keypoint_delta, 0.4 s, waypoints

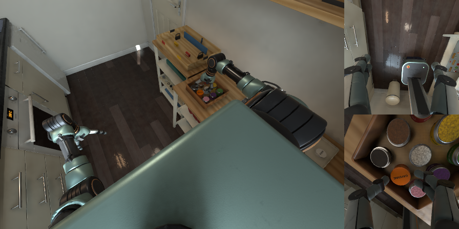R 216 638 555, -10 99 3, 98 10 -19, 53, tips 0 -36 145, 12 34 146, -12 35 146. L -478 678 197, 0 100 0, 82 0 58, 126, tips 0 75 145, 12 -74 147, -12 -74 147. Base. Camera 1574, 0 88 48, 100 0 0

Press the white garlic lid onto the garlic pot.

R536480545504503456512497524t500499500i500500500m500500500 L500500499499500501499500501 B500500500
